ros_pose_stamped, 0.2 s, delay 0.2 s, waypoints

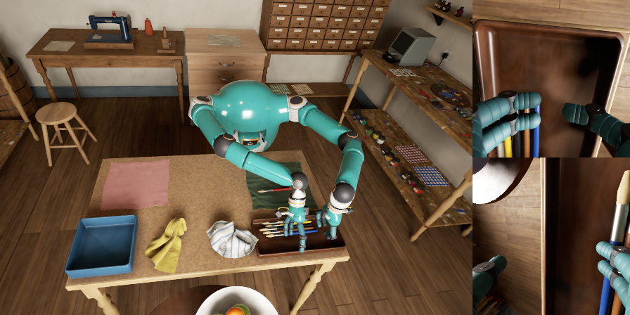R 686 93 64, 49 0 -87, -87 -7 -49, 102, tips 0 -59 145, 12 58 147, -12 61 146. L 645 227 48, 0 -1 -100, 100 4 0, 21, tips 0 20 130, 12 -18 131, -12 -18 131. Base. Camera 1189 -264 1000, -71 14 -69, 13 99 7
right_pose: {position: {x: 0.6862, y: 0.0928, z: 0.0638}, orientation: {x: -0.709, y: 0.658, z: -0.184, w: 0.173}}
right_gripper: {position: 0.1021}
right_thumb: {thumb_x: 0.0000, thumb_y: -0.0595, thumb_z: 0.1454}
right_index: {index_x: 0.0115, index_y: 0.0581, index_z: 0.1467}
right_middle: {middle_x: -0.0115, middle_y: 0.0614, middle_z: 0.1464}
left_pose: {position: {x: 0.6452, y: 0.2268, z: 0.0484}, orientation: {x: 0.692, y: 0.721, z: -0.004, w: 0.007}}
left_gripper: {position: 0.0207}
left_thumb: {thumb_x: 0.0000, thumb_y: 0.0196, thumb_z: 0.1298}
left_index: {index_x: 0.0115, index_y: -0.0182, index_z: 0.1306}
left_middle: {middle_x: -0.0115, middle_y: -0.0181, middle_z: 0.1306}
base: {forward: 0.0000, left: 0.0000, turn_left: 0.000}

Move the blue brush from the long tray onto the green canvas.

right_pose: {position: {x: 0.6837, y: 0.0715, z: 0.0786}, orientation: {x: -0.713, y: 0.653, z: -0.187, w: 0.174}}
right_gripper: {position: 0.1006}
right_thumb: {thumb_x: 0.0000, thumb_y: -0.0591, thumb_z: 0.1451}
right_index: {index_x: 0.0115, index_y: 0.0578, index_z: 0.1468}
right_middle: {middle_x: -0.0115, middle_y: 0.0584, middle_z: 0.1463}
left_pose: {position: {x: 0.6396, y: 0.2300, z: 0.0406}, orientation: {x: 0.693, y: 0.721, z: -0.003, w: 0.004}}
left_gripper: {position: 0.0200}
left_thumb: {thumb_x: 0.0000, thumb_y: 0.0189, thumb_z: 0.1298}
left_index: {index_x: 0.0115, index_y: -0.0176, index_z: 0.1304}
left_middle: {middle_x: -0.0115, middle_y: -0.0179, middle_z: 0.1306}
base: {forward: 0.0005, left: -0.0003, turn_left: 0.000}
